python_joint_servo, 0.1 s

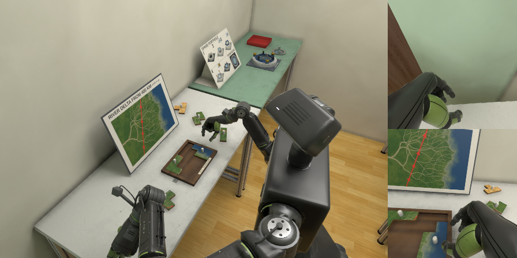R joints 1 25 32 130 45 -94 34, 403 -351 92, 23 46 -86, 90 -45 1, 21, tips 16 22 124, 15 72 125, 6 44 74, -10 41 65, -21 38 59. L joints 84 49 -89 112 46 -114 163, 511 308 122, 50 6 -87, 13 -99 1, 16, tips 15 -25 125, 15 -68 126, 6 -43 75, -10 -40 66, -21 -39 59. Torso joints 412. Base. Camera 120 633 983, 26 -73 -64, -94 -34 0
right.servo_j([0.011, 0.441, 0.566, 2.276, 0.787, -1.641, 0.598])
right.gripper.move(0.021)
right.move_thumb(0.016, 0.022, 0.124)
right.move_index(0.015, 0.072, 0.125)
right.move_middle(0.006, 0.044, 0.074)
right.move_ring(-0.010, 0.041, 0.065)
right.move_little(-0.021, 0.038, 0.059)
left.servo_j([1.458, 0.848, -1.547, 1.948, 0.796, -1.989, 2.837])
left.gripper.move(0.016)
left.move_thumb(0.015, -0.025, 0.125)
left.move_index(0.015, -0.068, 0.126)
left.move_middle(0.006, -0.043, 0.075)
left.move_ring(-0.010, -0.040, 0.066)
left.move_little(-0.021, -0.039, 0.059)
torso.move(0.412)
base.move(0.000, 0.000, 0.000)

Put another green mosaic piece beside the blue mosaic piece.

right.servo_j([-0.007, 0.419, 0.581, 2.336, 0.662, -1.664, 0.710])
right.move_thumb(0.015, 0.022, 0.124)
right.move_middle(0.006, 0.043, 0.074)
right.move_ring(-0.010, 0.040, 0.066)
right.move_little(-0.021, 0.039, 0.059)
left.servo_j([1.458, 0.848, -1.547, 1.947, 0.796, -1.989, 2.837])
left.gripper.move(0.015)
left.move_thumb(0.015, -0.026, 0.125)
left.move_ring(-0.010, -0.040, 0.065)
